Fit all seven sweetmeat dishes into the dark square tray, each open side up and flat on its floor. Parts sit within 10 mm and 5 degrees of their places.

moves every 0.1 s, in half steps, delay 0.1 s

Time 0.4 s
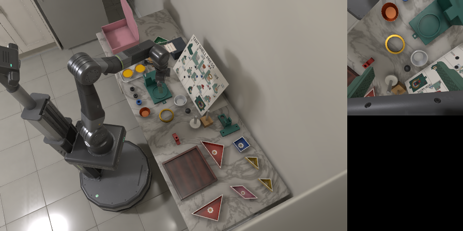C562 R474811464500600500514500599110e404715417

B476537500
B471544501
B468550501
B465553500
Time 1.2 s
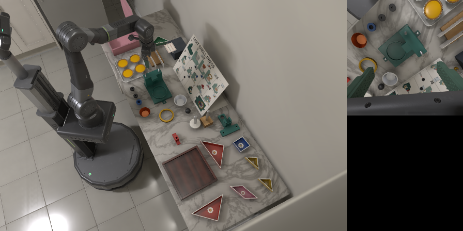C562 R452811512500600500514500599110e381715465

B468548500
B472542500
B477536500
B482528500
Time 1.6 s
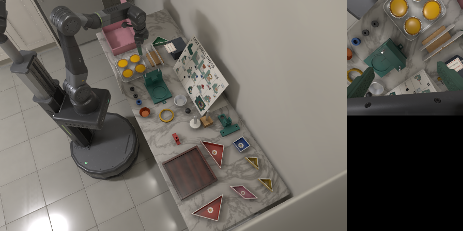C562 R442811533500600500514500599110e372715485

B488519501
B494509501
hold
hold
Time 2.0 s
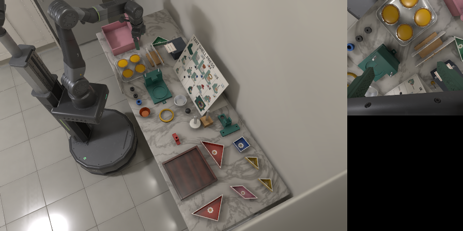C562 R439811538500600500513500599110e369715491

hold
hold
hold
hold
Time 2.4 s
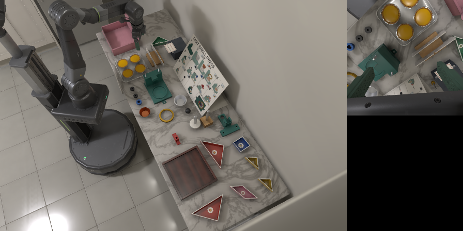C562 R439811538500600500513500599110e369715491

hold
R508500521501504503460
R518502548505508504460
R529506574506512506460
R533510586506514506460
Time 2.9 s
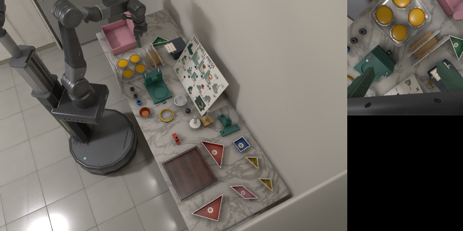C562 R443811547497600503519498598087e374717497

R533516593508514509460
R533522593508514509460
R533528588505514510469
R533534588505514510500
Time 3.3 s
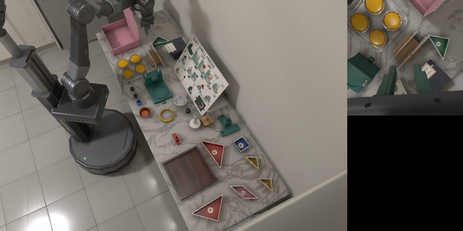C562 R450815565492599507528496596020e383723507

R531540586505514510500
R529548581505514510500
R526554576503512509500
R526560571503510509500
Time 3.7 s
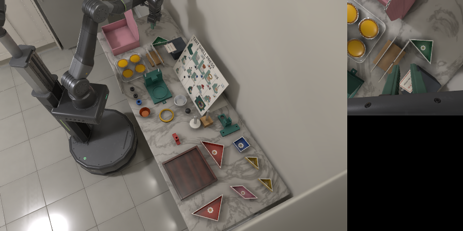C562 R456825583485598510538496592018e394735521

R524566569503510509500
R522572562501510509500
R520578555499510508500
R516582547499508508500
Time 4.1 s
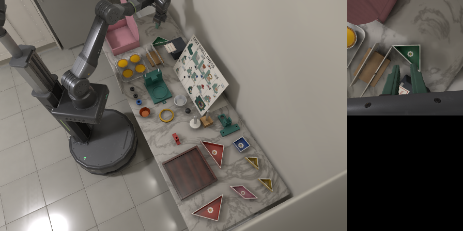C562 R462840598478597512545499589018e404751534

R514586542502506507500
R510590535503506505500
R507588523
R503582516502502501500
